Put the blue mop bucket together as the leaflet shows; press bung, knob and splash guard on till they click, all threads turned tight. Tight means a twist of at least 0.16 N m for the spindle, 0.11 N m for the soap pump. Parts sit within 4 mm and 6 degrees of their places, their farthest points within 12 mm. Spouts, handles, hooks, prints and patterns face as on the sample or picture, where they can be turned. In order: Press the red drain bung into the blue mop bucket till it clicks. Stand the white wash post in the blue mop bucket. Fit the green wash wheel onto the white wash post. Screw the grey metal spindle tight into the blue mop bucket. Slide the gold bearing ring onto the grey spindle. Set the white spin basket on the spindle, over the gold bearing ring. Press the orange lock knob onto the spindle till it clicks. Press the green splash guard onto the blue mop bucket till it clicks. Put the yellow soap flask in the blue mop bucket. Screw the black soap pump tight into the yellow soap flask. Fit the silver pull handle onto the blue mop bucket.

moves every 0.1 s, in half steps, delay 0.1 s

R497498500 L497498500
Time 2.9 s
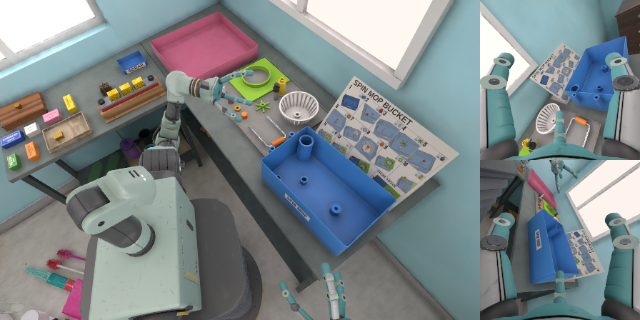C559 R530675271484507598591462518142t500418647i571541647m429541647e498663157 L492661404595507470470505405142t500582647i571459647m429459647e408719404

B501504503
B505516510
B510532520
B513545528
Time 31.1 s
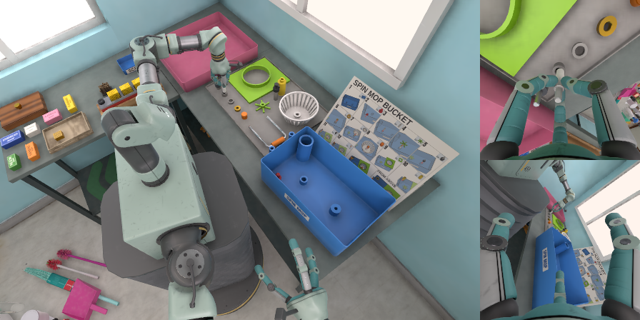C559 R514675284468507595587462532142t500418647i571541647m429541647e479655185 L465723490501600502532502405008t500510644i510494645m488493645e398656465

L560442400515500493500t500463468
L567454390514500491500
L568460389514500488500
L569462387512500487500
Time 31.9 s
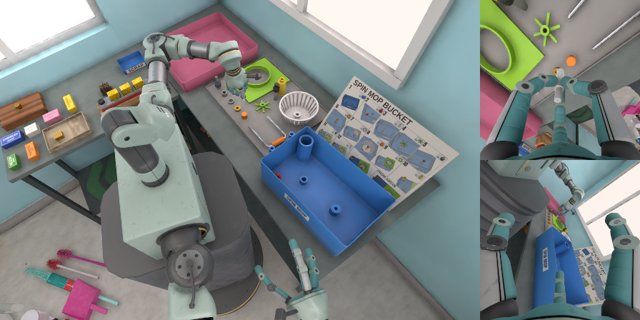C559 R515675283468507595587462532142t500418647i571541647m429541647e479656185 L489708453514598517533511406008t500510644i510494645m488493645e415656469

L568464389499502487500
L568464389497500488500
L568464389495502489500e621480489
L568462389493502490500
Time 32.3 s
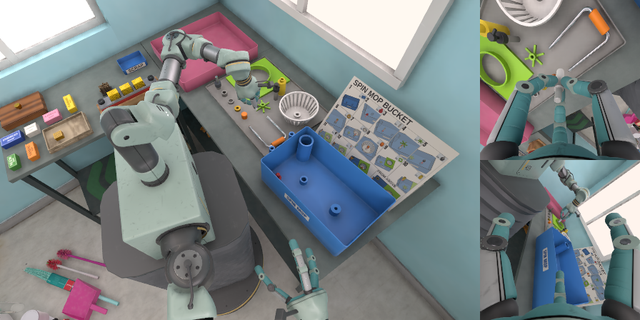C559 R515675283468507595587462532142t500418647i571541647m429541647e479656185 L501702434521596516533508406008t500510644i510494645m488493645e435655469

L570462390491502491500
L570462390489502495500
L570464390490502497500
L568464392487502501500
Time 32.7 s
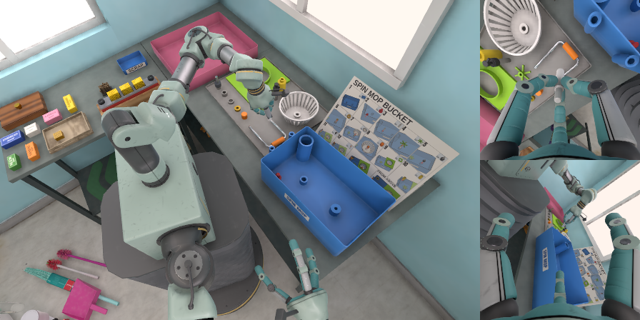C559 R515675283468507595587462532142t500418647i571541647m429541647e479656185 L514696414525596511532502405008t500510644i510494645m488493645e457651463

L568464392488502503500
L568462392488500506500
L570464390490500507500
L571472388490500510500
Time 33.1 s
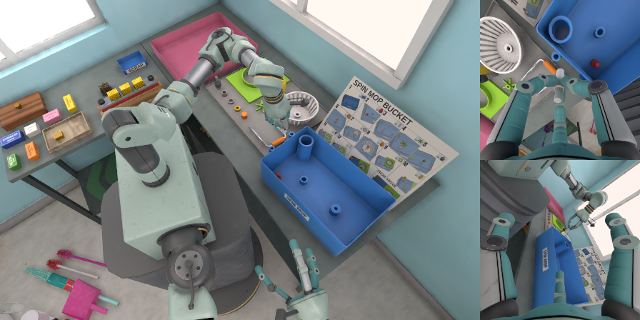C559 R515675283468507595587462532142t500418647i571541647m429541647e479656185 L526690395521598504532497405008t500510644i510494645m488493645e479647452

L572484389492502511500
L569512394493502513500
L563542402495500514500
Re507488500 L549578422497500515500t500464469i456525443m545525445e569554419
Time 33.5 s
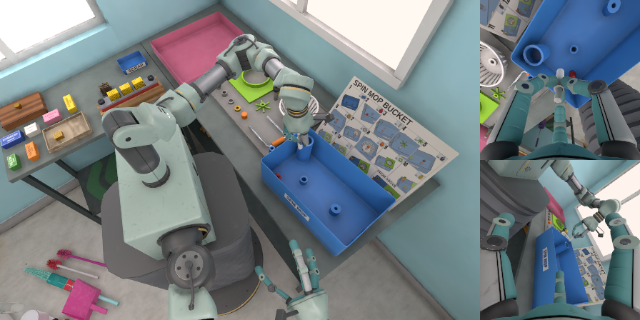C559 R515675283468507595587462532142t500418647i571541647m429541647e479656185 L538691376513599500531496405008t500510644i510494645m488493645e496646436

L537602443498500516500e553572437
L523614465500500517500
L513612482499500514500
L505594494500500510500
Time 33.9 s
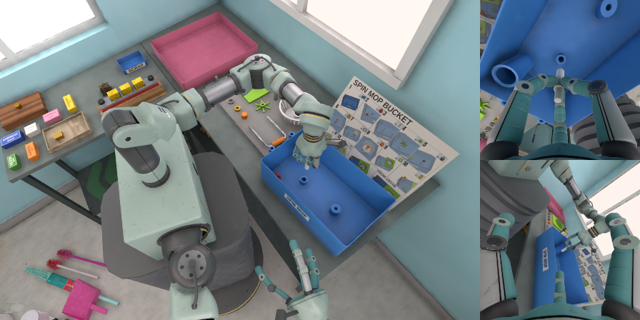C559 R515675283468507595587462532142t500418647i571541647m429541647e479654185 L544710368503600500532499405008t500510644i510494645m488493645e503658426

L500570497501500506500
L497538500
L497516500
hold
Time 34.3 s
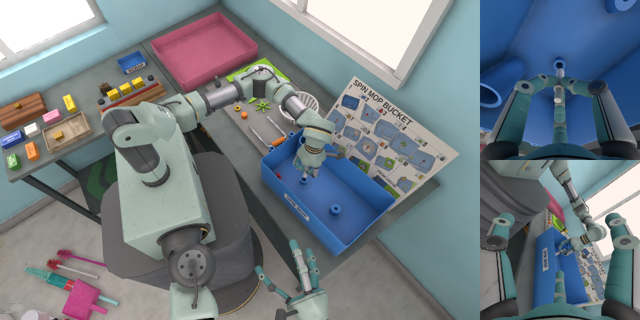C559 R515675283468507595587462532142t500418647i571541647m429541647e479654185 L544719367500600500532500405008t500510644i510494645m488493645e504664425

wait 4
L496498502
L495498504
hold
hold
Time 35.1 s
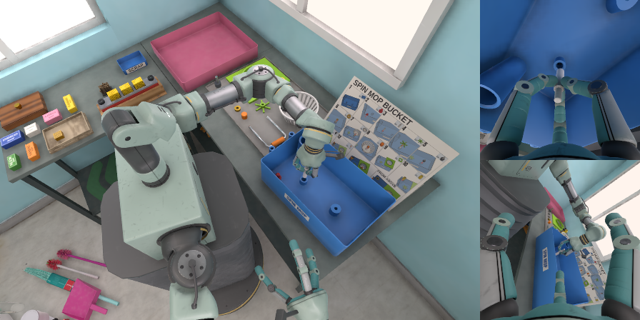C559 R515675283468507595587462532142t500418647i571541647m429541647e479654185 L544720368500600500532500405008t500510644i510494645m488493645e504664425

hold
L498508499504500501500
L500520497509500501500
L500528497
L500528497
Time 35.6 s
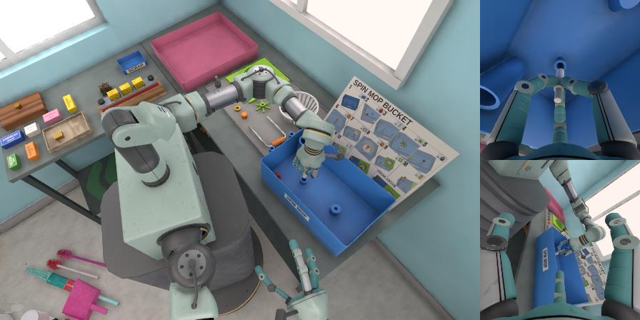C559 R515675283468507595587462532142t500418647i571541647m429541647e479654185 L544722367499600503532503405008t500510644i510494645m488493645e505665423

L497522500503500500500
L497518500
L499516502
L499514502t500464470m545524444
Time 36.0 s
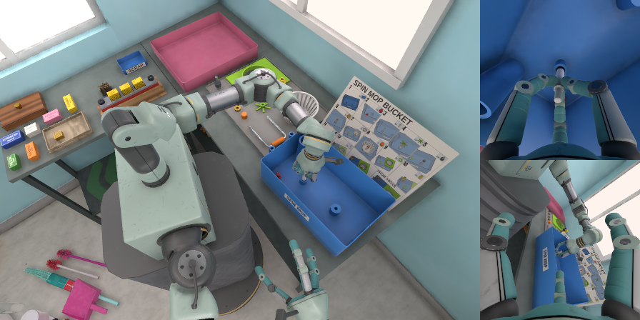C559 R515675283468507595587462532142t500418647i571541647m429541647e479654185 L544726367499600505532505405008t500510644i510494645m488493645e505667423

L497510500
hold
hold
hold
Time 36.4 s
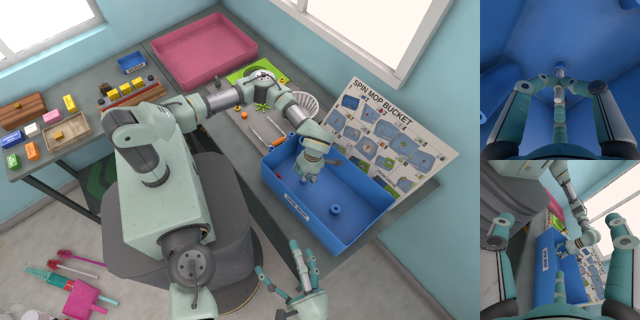C559 R515675283468507595587462532142t500418647i571541647m429541647e479654185 L544728367500600505532505405008t500510644i511494645m489493645e505668423

L496506502
L496514502
L496520502
L496522502
L497524500
